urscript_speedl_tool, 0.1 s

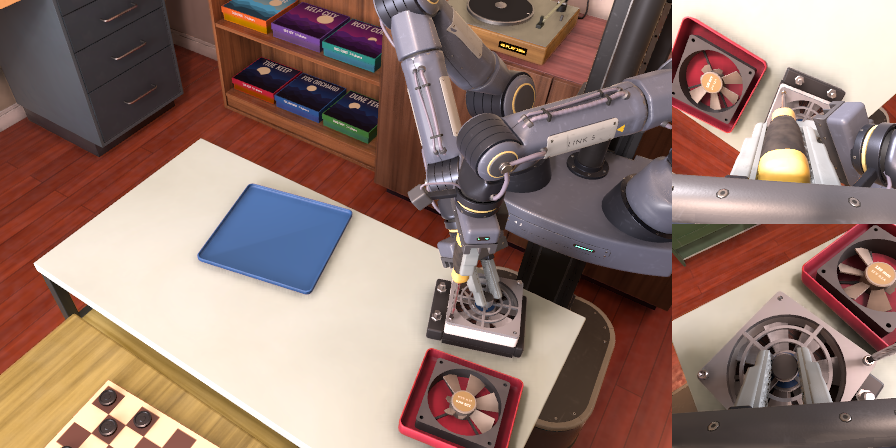R 269 880 683, 32 77 -56, -87 0 -49, 24. L 202 737 644, 0 100 0, -4 0 100, 31. Base. Camera 963, 0 72 70, 100 0 0

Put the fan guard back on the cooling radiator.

speedl(in_tool([0.000, 0.000, 0.000, 0.00, 0.00, 0.00]), a=5) # right
rq_move(232) # right
speedl(in_tool([-0.007, -0.002, 0.000, 0.01, 0.05, 2.05]), a=5) # left
rq_move(217) # left
set_base([0.000, 0.000, 0.00])
